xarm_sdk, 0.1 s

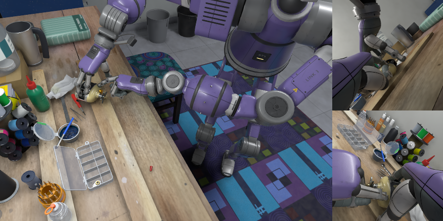R 362 -504 46, 6 -2 -100, 94 -33 6, 96, tips 15 -8 124, 24 102 126, 6 106 126, -10 40 66. L 366 -440 19, 27 -53 -80, -10 81 -58, 0, tips 33 -78 94, 29 -110 121, 6 -40 64, -10 -38 59. Camera 821 -125 579, -63 -18 -75, -34 94 6
right.set_servo_cartesian([362.3, -504.3, 46.4, 176.5, 0.1, 70.6])
right.set_gripper_position(850)
right.move_thumb(14.7, -8.4, 124.2)
right.move_index(23.8, 101.9, 125.6)
right.move_middle(6.1, 106.5, 125.5)
right.move_ring(-9.8, 40.1, 65.6)
left.set_servo_cartesian([366.4, -440.2, 18.5, -144.2, 9.5, -165.9])
left.set_gripper_position(0)
left.move_thumb(32.6, -77.9, 94.5)
left.move_index(28.8, -110.1, 121.3)
left.move_middle(5.7, -39.8, 64.1)
left.move_ring(-9.9, -37.5, 58.7)

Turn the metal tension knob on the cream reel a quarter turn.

right.set_servo_cartesian([362.1, -504.2, 46.3, 176.5, 0.1, 70.6])
right.move_thumb(14.8, -7.6, 124.4)
right.move_index(20.9, 103.1, 125.2)
right.move_middle(9.0, 103.4, 125.8)
right.move_ring(-9.9, 40.9, 65.0)
left.set_servo_cartesian([364.8, -435.9, 26.2, -144.2, 9.5, -165.9])
left.move_thumb(33.1, -78.4, 95.0)
left.move_index(28.8, -109.9, 120.5)
left.move_middle(5.8, -39.8, 64.7)
left.move_ring(-9.9, -37.6, 58.6)
